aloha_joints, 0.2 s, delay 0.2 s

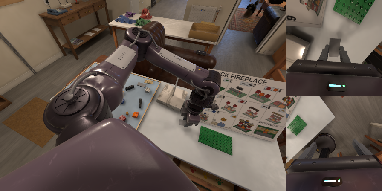R joints -22 141 33 101 -76 43 138, 472 -304 353, 3 -2 -100, -9 -100 1, 110. L joints 91 40 -107 103 -74 -3 111, 453 164 60, 0 0 -100, -67 -75 0, 31. Torso joints 768. Base. Head 54 50. Camera 101 61 634, 37 51 -77, 81 -59 0
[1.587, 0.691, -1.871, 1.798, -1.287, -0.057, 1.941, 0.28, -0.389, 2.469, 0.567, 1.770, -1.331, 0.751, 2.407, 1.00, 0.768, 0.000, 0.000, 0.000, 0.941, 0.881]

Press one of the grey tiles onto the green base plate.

[1.616, 0.346, -1.913, 1.544, -1.244, 0.046, 1.880, 0.00, -0.389, 2.466, 0.567, 1.773, -1.330, 0.749, 2.409, 1.00, 0.769, 0.000, 0.000, 0.000, 0.940, 0.880]
